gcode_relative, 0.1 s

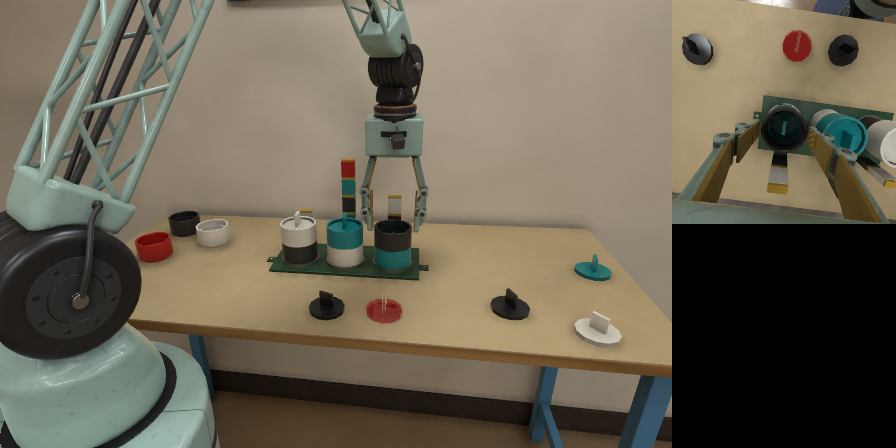R 510 -466 902, 0 -1 -100, 22 97 0, 94. Base. Camera -392 -301 1289, 92 -3 -39, -5 -100 -3

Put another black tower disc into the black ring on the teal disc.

G91 G1 X-5.9 Y5.3 Z9.6 A-0.1 B-0.1 C2.0 S93.9
